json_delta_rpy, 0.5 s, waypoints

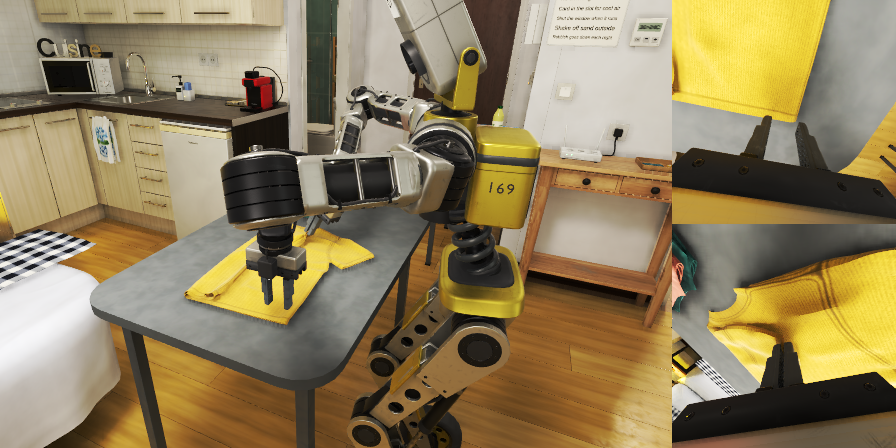R 386 -153 44, 43 -8 -90, -79 44 -41, 3. L 335 207 52, 0 0 -100, -99 10 0, 35. Base. Camera 45 860 545, 23 -88 -41, -97 -26 2

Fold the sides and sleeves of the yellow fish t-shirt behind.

{"right": {"position": {"x": -3.0, "y": 0.9, "z": -7.3}, "rotation": {"roll": -0.2, "pitch": -2.5, "yaw": -0.6}, "grip": 0.05}, "left": {"position": {"x": -0.1, "y": -0.1, "z": 0.0}}, "base": {"forward": -0.1, "left": 0.0, "turn_left": 0.0}}
